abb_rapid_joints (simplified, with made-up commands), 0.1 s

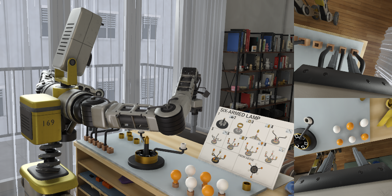R joints 97 70 -73 106 99 -112 36, 390 -350 267, 0 0 -100, 3 -100 0, 60. L joints 111 71 -125 107 -81 84 33, 356 360 89, -21 -1 -98, -2 100 0, 28. Torso joints 441. Base. Camera -500 -1215 613, 61 77 -18, 79 -62 3
T_ROB_R: MoveAbsJ [97.2,70.3,-73.2,105.7,99.1,-111.9,36.0], v10, fine, tool0;
T_ROB_R: g_MoveTo 60.3;
T_ROB_L: MoveAbsJ [110.6,71.1,-124.6,107.1,-81.0,83.7,33.4], v10, fine, tool0;
T_ROB_L: g_MoveTo 28.2;
Set_torso [440.8];
Set_base [0.0,0.0,0.0];

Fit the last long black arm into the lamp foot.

T_ROB_L: MoveAbsJ [107.9,70.4,-125.2,106.4,-82.3,80.7,33.3], v150, fine, tool0;
Set_base [-0.1,0.0,0.0];
